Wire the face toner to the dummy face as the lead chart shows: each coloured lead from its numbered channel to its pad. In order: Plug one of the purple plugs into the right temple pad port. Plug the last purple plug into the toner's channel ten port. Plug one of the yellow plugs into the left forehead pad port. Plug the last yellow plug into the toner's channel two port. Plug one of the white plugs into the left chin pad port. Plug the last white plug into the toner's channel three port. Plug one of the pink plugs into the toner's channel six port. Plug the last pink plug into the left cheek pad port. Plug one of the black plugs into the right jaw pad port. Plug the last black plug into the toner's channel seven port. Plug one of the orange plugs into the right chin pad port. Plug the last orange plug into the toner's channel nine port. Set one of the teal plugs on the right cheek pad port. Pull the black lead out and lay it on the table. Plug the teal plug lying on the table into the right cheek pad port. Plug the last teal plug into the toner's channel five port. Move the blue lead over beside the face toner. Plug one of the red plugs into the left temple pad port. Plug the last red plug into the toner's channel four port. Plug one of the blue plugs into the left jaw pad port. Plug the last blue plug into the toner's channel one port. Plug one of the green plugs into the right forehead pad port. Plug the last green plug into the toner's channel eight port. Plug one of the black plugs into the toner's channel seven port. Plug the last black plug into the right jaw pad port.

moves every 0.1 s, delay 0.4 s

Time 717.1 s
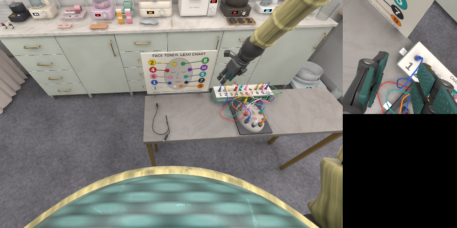C553 R566647411481592535587499550044e591494326

R450517489514504508500e526549520
R450519492515504507500e518556526
R451521495515505507500e507561530
R452523497515505507500e496563532
R452524498515505507500e484563533
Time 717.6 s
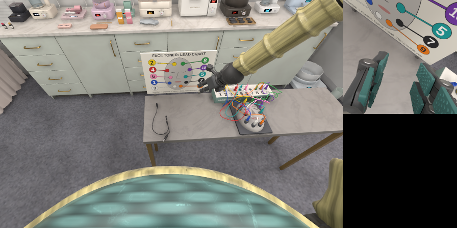C553 R542653403474578557591500542044e605506329

R451524498515504506500e473562533
R451524498515504506500e465560531
R452525499513504505500
R452526499511504504500
R453525500509503503500
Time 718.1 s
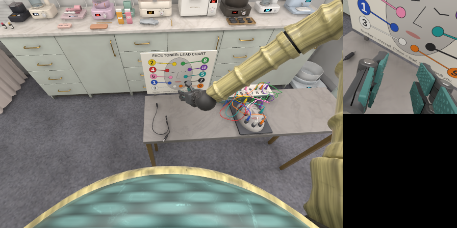C553 R516664401473557577594500534044e604536345

R455526502507502502500e456545513
R462527504505501501500e460537510
R471527506503500501500e469531506
R483523508
R494521507
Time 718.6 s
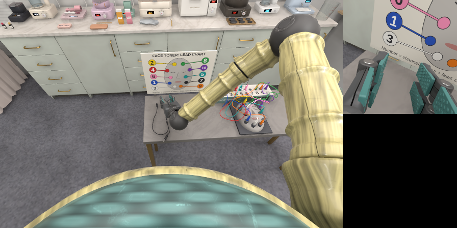C553 R490677401475537589596500527044e582565358

R499510506
hold
hold
hold
hold
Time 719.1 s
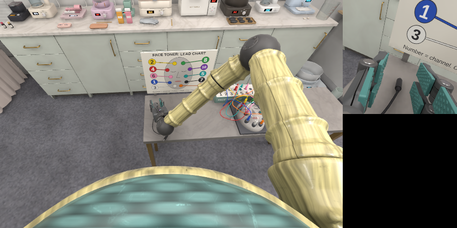C553 R477689406475532591597500526044e568580361

hold
R501500500
hold
hold
hold
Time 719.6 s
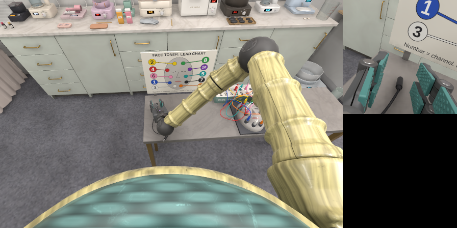C553 R477690406475532591596500526044e568580362

R500505508500504500480
R499509515500506500500
R499511514500505500500
R500509508500504500500
R500505503
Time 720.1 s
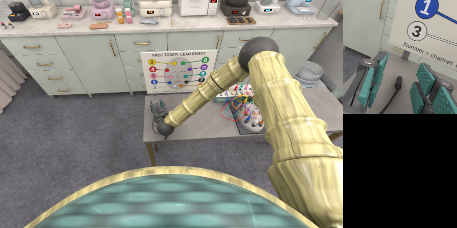C553 R477691407477532592597500524044e568581362

R500502501
R500501500
hold
R500500500500500500487
hold
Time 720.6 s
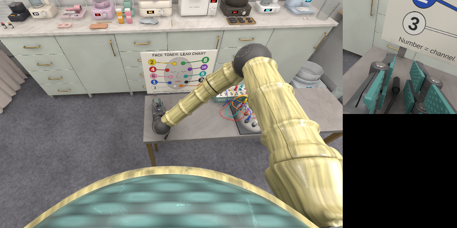C553 R477695411482532593598500518024e565586362

hold
R500499500500500500497
R500500500
R499505500
R499510499
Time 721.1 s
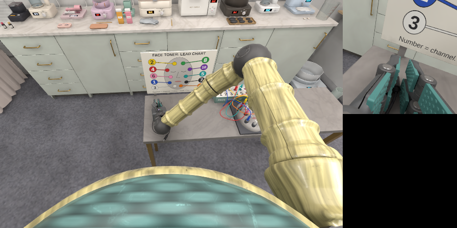C553 R477695411482532593598500518012e566586362

R500508499
hold
R500505500499500500494
R500505500499500500494e497500500
R500505500499500500494
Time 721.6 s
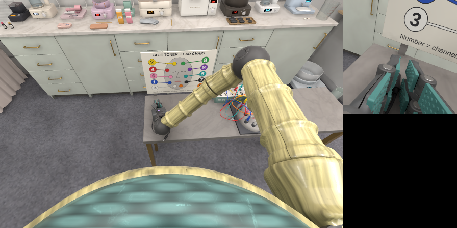C553 R477697412482531593598500518012e565588362

hold
hold
R500504500498500500500
hold
hold
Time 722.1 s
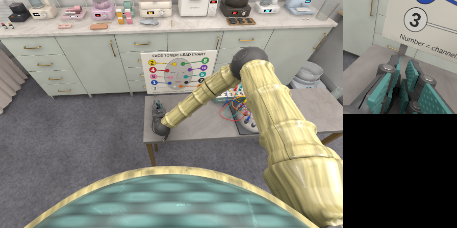C553 R477698412482531594598500518011e564588362

hold
R502492495
R504478490
R508461489499500500500
R513452489497500499500
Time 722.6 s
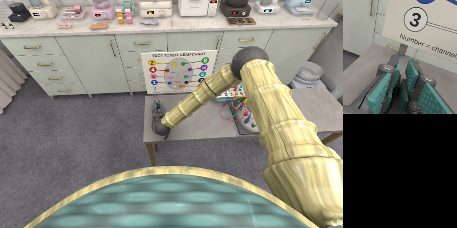C553 R477698412482531593598500518011e564588362

R516449491494500498500e522445496
R517449493492500498500e525441492
R517449495489500498500e528439487
R518449496487500497500e528437483
R519447497486501497500e526433479
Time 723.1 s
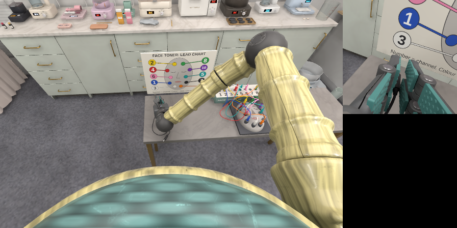C553 R482681406483536592598500519011e572576361

R520448497486501497500e524434474
R520449497486501497500e521435470
R521449498485502497500e517435467
R523449498485503497500e513436463
R523450498485503497500e509438460
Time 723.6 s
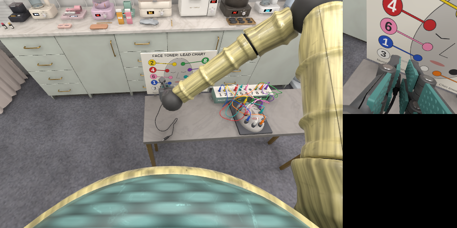C553 R492653403485555582598500518011e586542354

R523450498485503498500e506441458
R524449498485504498500e505447458
R524449498485504498500e509458460
R524450499486503498500e517472465
R524449499486503498500e524485472
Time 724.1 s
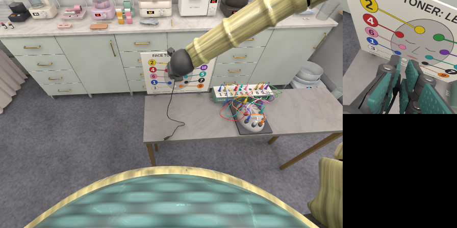C553 R505623401491577563599500514011e596503330

R524450498486503498500
R524451497489502499500
R523451497492502499500
R521455497495502499500
R519460498
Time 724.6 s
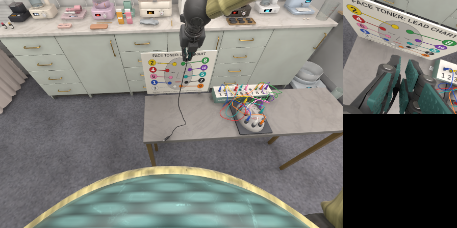C553 R517599400496590544600500508011e603490315

R514469498
R510478499
R505489500
R501496500
hold
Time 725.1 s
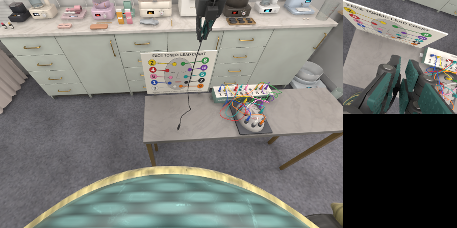C553 R529575398498594535600500505011e616488303

hold
hold
hold
hold
hold
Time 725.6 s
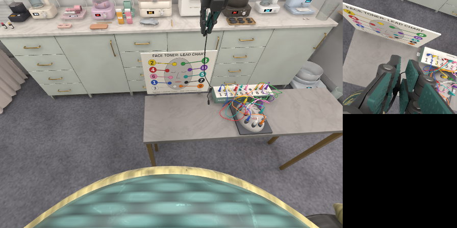C553 R531571398498594535600500505011e618487300

hold
hold
hold
hold
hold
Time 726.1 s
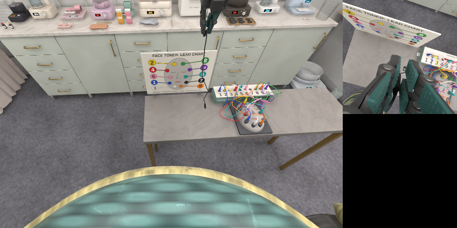C553 R531571398498594535600500505011e618487300

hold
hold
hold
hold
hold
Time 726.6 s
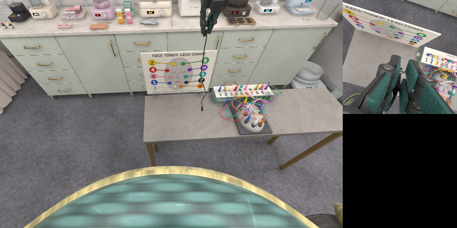C553 R531571398498594535600500505011e618487300

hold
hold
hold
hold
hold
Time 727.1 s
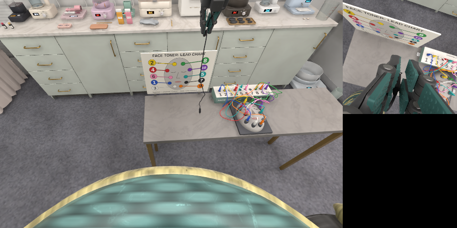C553 R531571398498594535600500505011e618487300

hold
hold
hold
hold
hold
